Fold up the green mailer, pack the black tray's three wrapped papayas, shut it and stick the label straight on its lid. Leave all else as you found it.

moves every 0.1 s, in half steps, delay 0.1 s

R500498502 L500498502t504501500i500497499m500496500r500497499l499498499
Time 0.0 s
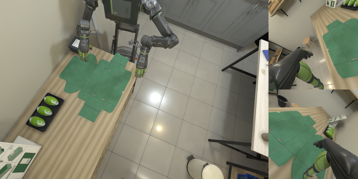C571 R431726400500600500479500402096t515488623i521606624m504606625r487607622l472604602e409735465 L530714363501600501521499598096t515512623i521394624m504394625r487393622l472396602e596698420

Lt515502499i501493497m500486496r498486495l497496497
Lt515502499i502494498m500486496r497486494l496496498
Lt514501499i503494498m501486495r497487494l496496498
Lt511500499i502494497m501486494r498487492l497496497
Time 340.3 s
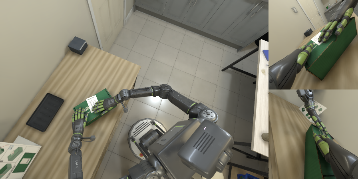C571 R473748292479596483407475473032t555604575i526644596m502656595r482649592l460625583e580714320 L433748267501597525522525406029t556396574i527357597m505346602r483356597l460377585e462668173

R516518504500498490500i501499501m501496506r501491511l500496505 Lr499505505
Rm501495507 Lr500505506
Rm502495507r501490512 Lr500505506
Ri500499502m502494507r501488513
R510514502m502494508r501487514 L505508497r500504504
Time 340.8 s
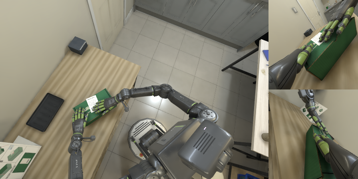C571 R474748293479596483407475472032t555604575i527644596m502657597r482649593l460624584e580714321 L433748267501597525522525406029t556396574i527357597m504347602r483355598l460377585e462668173

R510496502m503492509r501487514 L505490495e499468512
R510476502i500501498m502492509r501486515l500497504 L505468495e502456509
R508460500i500502497m502495506r501487513l500497503 L505444497r500502503e508448500
R514448503l500501499 L506424499m500507506r500497498e511446497
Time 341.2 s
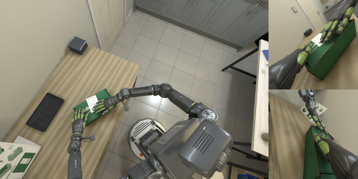C571 R475745293481597483407477472028t555604575i527643598m505651604r483643600l460621587e580712322 L433745267502597524522523405026t556396574i527357597m504353608r483359601l460377585e462664174

R535430519498500500500i500501498m499503498r500496503l500502497 L504410499m500493494r500497496
R559422539499502506500m499504496r499505495e548474549 L507402498m500491491
R583440557500502510500i500502497r499508492 L507398498m500492492r500500499
R599462567499502512500i500502497r499509491 L506396499m500496495r500501500
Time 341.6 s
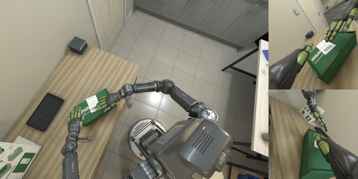C571 R481732297481597482407477473028t555604575i527641600m505652604r483635607l460622586e585707328 L433728266503597522522521405027t556396574i527357597m504351607r483358601l460377585e466652172

R606476573496504516500r500507493 L504398501r499497496
R606482573496504517500r500504496 L502408499
R608484573498504518500 L502422499m500499499
R606484571497504520500 L502440499r500496495
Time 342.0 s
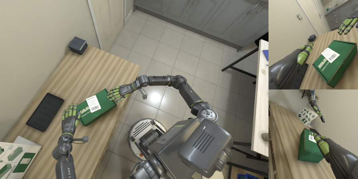C571 R505725314468593482410464476028t555604575i527641600m505653602r482645597l460623585e618711338 L434704267503597522522521405029t556396574i527357597m504347602r482359602l460377585e472639170

R606486573497504522500 L502466499
R606486573497506522500
R607486575497506522500
R608486573496506524500
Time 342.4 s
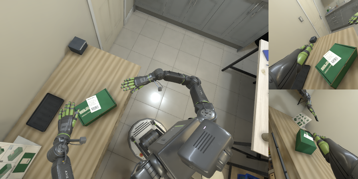C571 R525722328454587482415451479028t555604575i527641600m505653602r482645597l460623585e639711336 L434698266503597522522521405029t556396574i527357597m504346602r483358601l460377585e473638170

R607488575496506524500e600494460
R607488575496506524500
R607486575498506524500
R607488575499506522500
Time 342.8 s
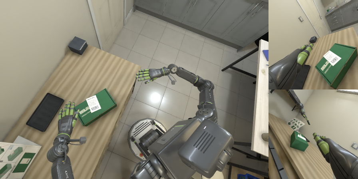C571 R547718343439577482424436484028t555604575i527641600m505653602r482645597l460623585e661710328 L434698267503597522522521405029t556396574i527357597m504346602r483358601l460377585e473638170

R607488575497506522500
R605488575497506522500
R605488575497506520500e510522478
R605488575498504518500e491532486
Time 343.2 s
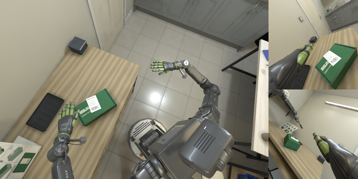C571 R569715359426565484436424488028t555604575i527641600m505653602r482645597l460623585e670712319 L434699267503597522522521405029t556396574i527357597m504346602r483358601l460377585e473638170

R605488575498504518500e474534496
R605488575496504516500e473516510
R606488573497504514500
R595488566497504512500e472486532
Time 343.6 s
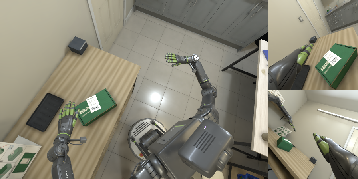C571 R594711377417553486447415491028t555604575i527641600m505653602r482645597l460623585e666717320 L434699267503597522522521405029t556396574i527357597m504346602r483358601l460377585e473638170

R559492539e476492523
hold
hold
hold
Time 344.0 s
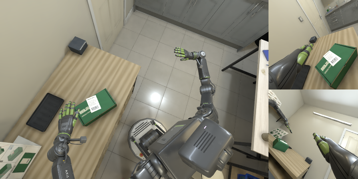C571 R604709384414550487451413492028t555604575i527641600m505653602r482645597l460623585e663715323 L434699267503598522522521405029t556396574i527357597m504346602r483358601l460377585e473638170

R500500498
hold
L499500498
L497500497
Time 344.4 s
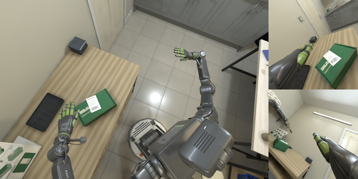C571 R604709384414550487450413493028t555604575i527641600m505653602r482645597l460623585e663716323 L434699267503598522522521405029t556396574i527357597m504346602r483358601l460377585e473638170

hold
hold
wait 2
L500498498504500499500
L498496500509498498500
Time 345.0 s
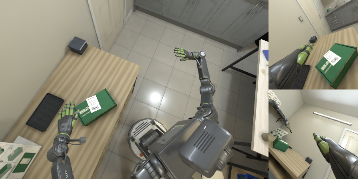C571 R604710384414550487450413493028t555604575i527641600m505653602r482645597l460623585e663716323 L433699267503598522522521405029t556396574i527357597m504346602r483358601l460377585e473638170

L496494499514496495500
L496494501518494494500
L495492503524494494500e495536476
L493492504529492493500e496544474
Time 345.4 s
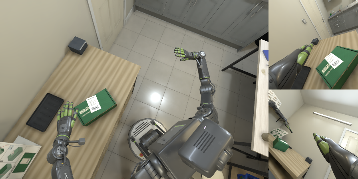C571 R604710384414550487450413493028t555604575i527641600m505653602r482645597l460623585e663716323 L433698268506594533526531409029t556396574i527357597m504346602r483358601l460377585e472645165

L492490506531490491500e494556472
L492492508534488488500e494564474
L491492512538486487500e493572478
L492496517539486485500e492584484
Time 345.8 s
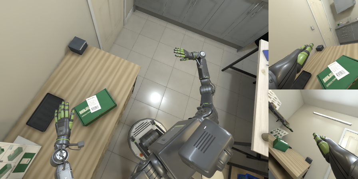C571 R604710384414550487450413493028t555604575i527641600m505653602r482645597l460623585e663716323 L431696271509583556536549421029t556396574i527357597m504346602r483358601l460377585e470659160

L494494523539484483500e492586492
L495498528540484479500e492592500
L497500536538484478500e491600512
L499504545534482477500e492604525
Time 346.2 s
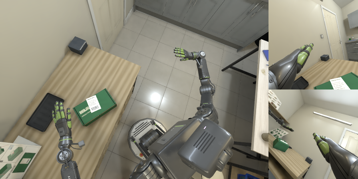C571 R604710384414550487450413493028t555604575i527641600m505653602r482645597l460623585e663716323 L430695276511564576550562440029t556396574i527357597m504346602r483358601l460377585e469673159

L503506556530482476500
L505514565524482477500
L510518577515484479500e493594570
L522524590507488481500e496588585
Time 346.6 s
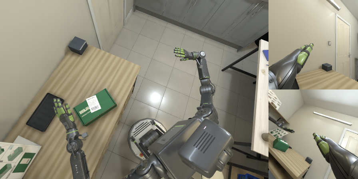C571 R604709384414550487450413493028t555604575i527641600m505653602r482645597l460623585e663716323 L430696289509544589568563462029t556396574i527357597m504346602r483358601l460377585e467695167

L539532602496496485500e497578598
L563532614484504490500e498562611
L590528621475514494500e500546619
L617520621471526501500e505530625
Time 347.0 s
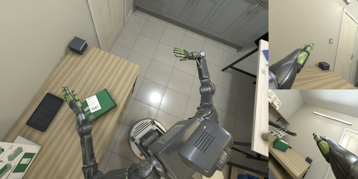C571 R604710384414550487450413493028t555604575i527641600m505653602r482645597l460623585e663716323 L441704315513547587576551461029t556396574i527357597m504346602r483358601l460377585e467713194

L640514612467536508500e507514623
L654506595467544517500e510500620
L661498576470552524500e514488612
L660492555473556528500e518478605
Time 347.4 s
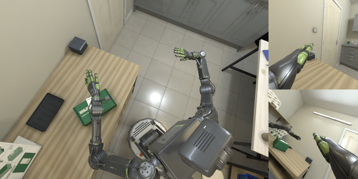C571 R604710384414550487450413493028t555604575i527641600m505653602r482645597l460623585e663716323 L468708336529565570561544434029t556396574i527357597m504346602r483358601l460377585e468715214

L654488535476558533500e520472597
L646488519479560534500e520468587
L631488505484558533500e522466577
L617486493488556532500e523466567
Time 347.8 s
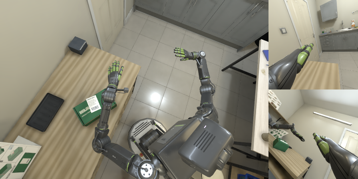C571 R604710384414550487451413493028t555604575i527641600m505653602r482645597l460623585e663716323 L506707344536585537509537407029t556396574i527357597m504346602r483358601l460377585e474707239

L604488486491552531500e523466559
L589488482493548527500e522468553
L575488481494544523500
L560490480497536520500
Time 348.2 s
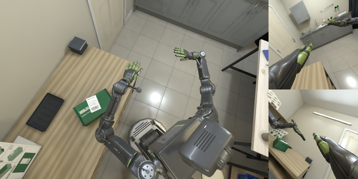C571 R604710384414550487451413493028t555604575i527641600m505653602r482645597l460623585e663716323 L527705341527594519466528410029t556396574i527357597m504346602r483358601l460377585e478700250

L545492482498530516500
L535494484499522512500
L521494489498514508500
L510496492499508504500
